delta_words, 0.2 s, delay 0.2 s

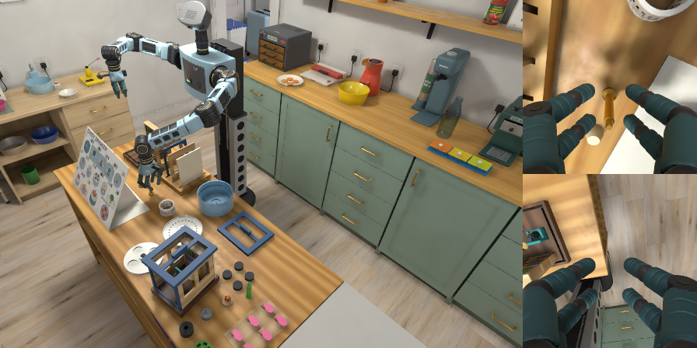R -731 817 1652, 0 100 1, -55 -1 83, 27, tips 19 -22 131, 19 22 131, -19 21 131, -19 -21 131. L -473 1025 1156, 0 100 0, -43 0 -90, 30, tips 19 23 131, 19 -23 131, -19 -23 131, -19 23 131. Base. Camera 1100, 2 63 77, 100 -4 0

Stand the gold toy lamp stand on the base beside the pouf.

R right 0 open 1t500500500i500501500m500500500r500500500 L down 26 tipaway 0 open 1t500500500i500499500m500500500r500500500 B500500500
